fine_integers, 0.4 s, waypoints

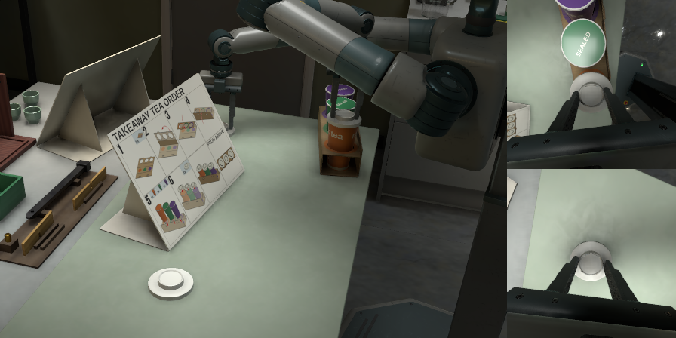R 761 -53 826, -1 1 -100, -91 -41 1, 58. L 363 -53 968, 0 0 -100, -91 -42 0, 54. Base. Camera -153 1516 1712, 39 -77 -50, -88 -47 5
76149,-5333,82617,26404,-17018,-154,5808,36284,-5346,96795,-26437,16964,-34,5382,0,0,0

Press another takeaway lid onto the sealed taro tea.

76146,-5276,82128,26402,-17016,-169,5205,36245,-5328,97241,-26434,16968,-40,6282,-6,-18,2
